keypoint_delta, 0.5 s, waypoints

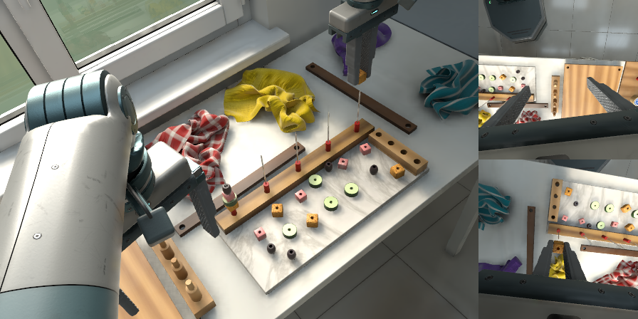R 161 582 694, 0 100 0, -82 0 -57, 23. L -162 479 246, 0 100 0, -70 0 -71, 128. Camera 780, -12 76 64, 99 15 0

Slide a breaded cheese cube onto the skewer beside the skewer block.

R504565495496501498503501503 L500500500500500500500500500
